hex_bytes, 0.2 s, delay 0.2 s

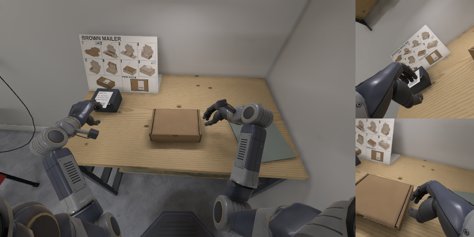R 129 530 403, -51 86 1, 7 3 100, 18, tips 15 30 124, 24 63 126, 6 63 125, -10 41 66, -21 39 59. L -339 500 410, 2 87 50, -3 50 -87, 42, tips 15 -18 124, 21 -75 125, 4 -75 126, -12 -76 122, -27 -78 109. Base. Head 0 52. Camera 1473, 0 79 62, 100 0 0

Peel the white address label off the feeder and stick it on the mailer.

805800802800800800D028008008008008008008008008008008008008008008007267B791B99880B8278FC800800800800800800800800800800800800800800800800800800800800
